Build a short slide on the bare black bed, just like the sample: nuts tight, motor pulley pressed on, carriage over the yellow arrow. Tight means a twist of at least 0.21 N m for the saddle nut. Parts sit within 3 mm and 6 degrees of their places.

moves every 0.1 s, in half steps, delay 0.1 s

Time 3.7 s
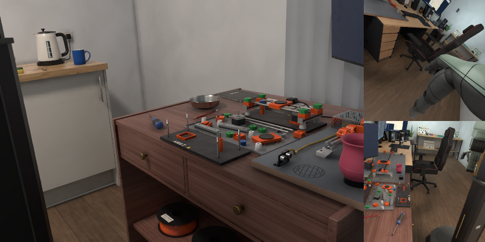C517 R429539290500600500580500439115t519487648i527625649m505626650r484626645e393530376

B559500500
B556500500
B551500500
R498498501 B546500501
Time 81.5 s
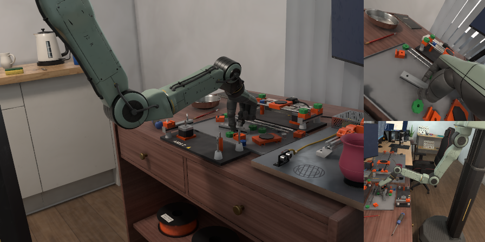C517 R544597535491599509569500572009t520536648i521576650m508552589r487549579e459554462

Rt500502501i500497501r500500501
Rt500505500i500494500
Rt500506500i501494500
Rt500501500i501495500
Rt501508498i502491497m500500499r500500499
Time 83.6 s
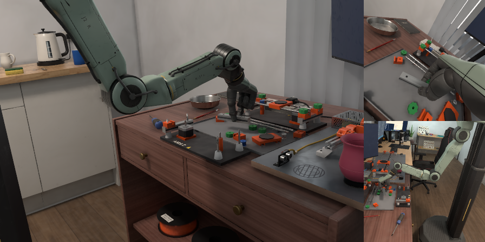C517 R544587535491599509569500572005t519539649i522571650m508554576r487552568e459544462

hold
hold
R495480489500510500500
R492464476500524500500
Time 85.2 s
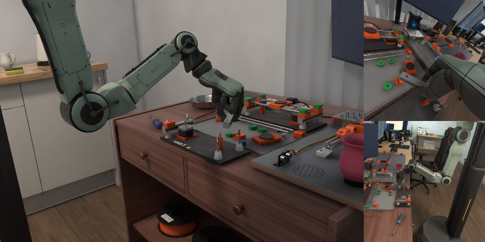C517 R532576496505599513591501458005t520539649i522571650m508554575r487552568e435551449

R479490438499560502500
R479492438498558503500
R483498447498548503500
R487506462497536501500
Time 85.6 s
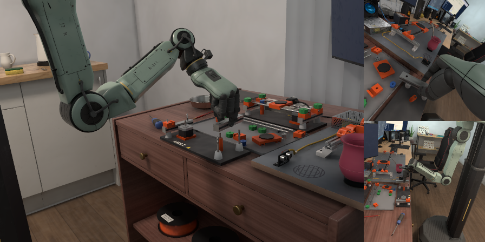C517 R527574482510599510564501423005t520539649i522571650m508554575r487552568e435551449

R495506479497522501500
Rt505522493
R500500500
hold
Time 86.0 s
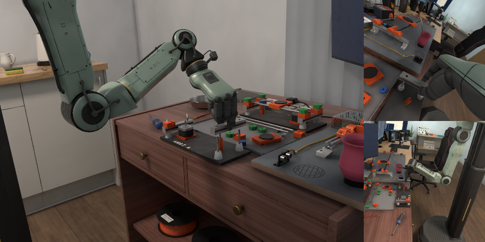C517 R526575478511599508553501415005t520539649i522571650m508554575r487552568e435551450

hold
R500504500499498502500
R498508499497496501500
R498510499498496499500
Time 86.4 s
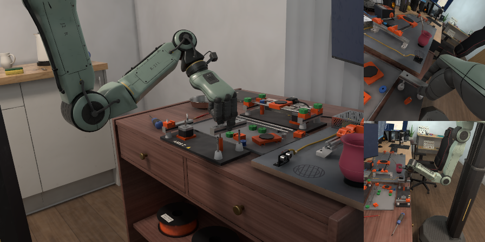C517 R526576478510599507554500416005t521539649i522571650m508554575r487552568e436551450

R500510500
R500508500
R498508499
R500510500
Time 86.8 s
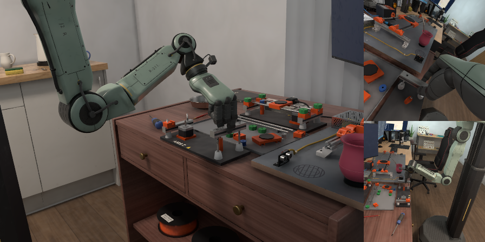C517 R526578478510599507555500417005t521539649i522571650m508554575r487552568e434551449

R500510500
R500500500
hold
hold
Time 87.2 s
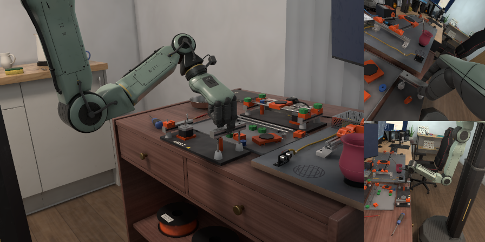C517 R526578478511599507555500417005t521538649i522571650m508554575r487552568e434551449

hold
Rt502523492i503479492
hold
R500498500
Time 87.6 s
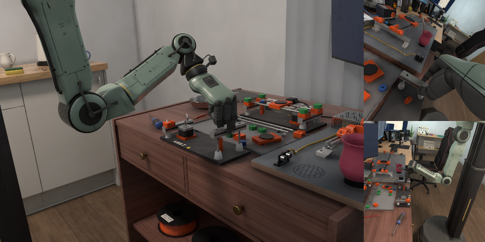C517 R526578478511599507555500417005t521539649i522571650m508554575r487552568e434551449

R500490500
R500484500
R500488500
R500494500
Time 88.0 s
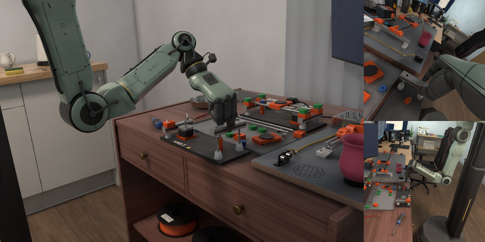C517 R526576478510599507555500417005t521539649i521572650m508554575r487552568e435551449

hold
hold
R500502500500496500500
R502504501498492499500
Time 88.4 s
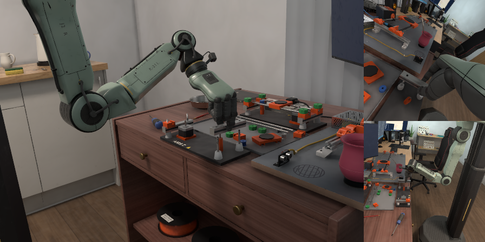C517 R526576478510599507556500417005t521539649i521572650m508554575r487552568e435551449

hold
hold
hold
R498502499
R498504499
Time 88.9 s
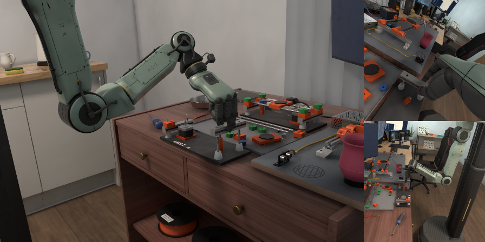C517 R526576478511599506558499419005t521539649i521572650m508554575r487552568e434551449

R500504500
R500506500
R500508500
R500510500
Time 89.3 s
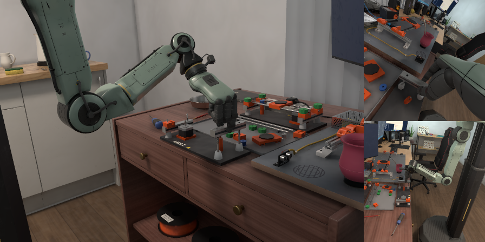C517 R526577478511599506558499419005t521539649i521572650m508554575r487552568e434551449

R500508500
R500508500
R500506500
hold
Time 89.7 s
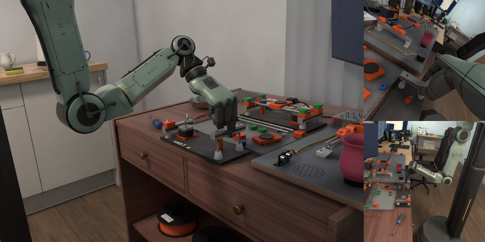C517 R526579478511599506558499419005t521539649i521572650m508554575r487552568e433551448

hold
R500516500
R500532500
R498536499
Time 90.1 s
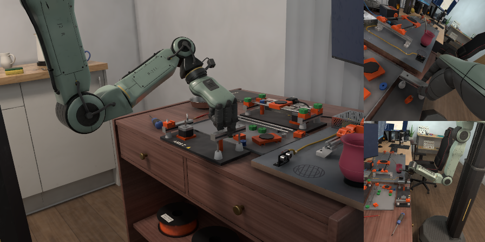C517 R526581478511599506558499419005t521539649i521572650m508554575r487552568e433551448

R500532500
R500526500
R498518499t502517495i503483494
R498510499t501506499i501494499
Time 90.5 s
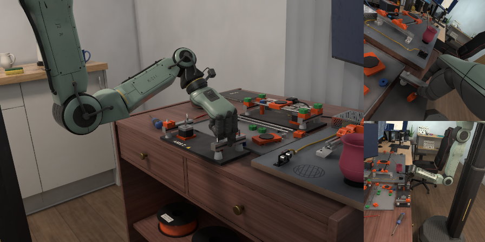C517 R526588478511599506558499419005t521539649i521572650m508554575r487552568e431551447

Rt500499500i500501500
hold
Rt500499500
Ri500501500
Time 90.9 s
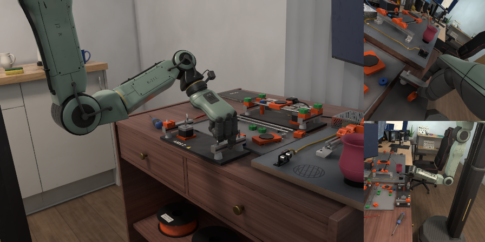C517 R526589478511599506558499419008t521537649i521573651m508554575r487552568e431551446

Rt500497500i499503500
Rt500495499i499507499m500499503r500498503
Rt499495499i499506499m500499505r500497507
Rt499498500i499503500m500497507r500497508
Rt499501500m500499508r500498508
